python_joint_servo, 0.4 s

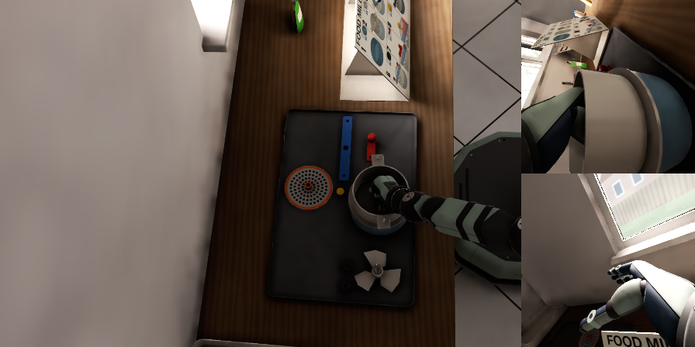R joints 149 21 -7 111 -58 12 25, 554 -107 1154, 14 97 -20, 99 -12 8, 81, tips 13 -10 103, 18 89 104, 3 90 105, -11 90 102. L joints 126 68 26 112 13 -8 -132, 481 283 846, 40 8 -91, -26 97 -2, 6, tips 12 -25 91, 15 -50 91, 5 -38 53, -8 -36 47. Torso joints 697. Base. Camera 494 952 2463, 16 -40 -90, -99 -11 -13
right.servo_j([2.596, 0.360, -0.124, 1.939, -1.012, 0.211, 0.434])
right.gripper.move(0.081)
right.move_thumb(0.013, -0.010, 0.103)
right.move_index(0.018, 0.089, 0.104)
right.move_middle(0.003, 0.090, 0.105)
right.move_ring(-0.011, 0.090, 0.102)
left.servo_j([2.204, 1.182, 0.449, 1.953, 0.234, -0.142, -2.305])
left.gripper.move(0.006)
left.move_thumb(0.012, -0.025, 0.091)
left.move_index(0.015, -0.050, 0.091)
left.move_middle(0.005, -0.038, 0.053)
left.move_ring(-0.008, -0.036, 0.047)
torso.move(0.697)
base.move(0.000, 0.000, 0.000)

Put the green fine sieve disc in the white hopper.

right.servo_j([2.595, 0.360, -0.123, 1.938, -1.012, 0.211, 0.435])
left.servo_j([2.215, 1.189, 0.449, 1.959, 0.240, -0.137, -2.295])
left.gripper.move(0.007)
left.move_thumb(0.013, -0.024, 0.091)
left.move_index(0.015, -0.051, 0.091)
left.move_ring(-0.008, -0.036, 0.046)
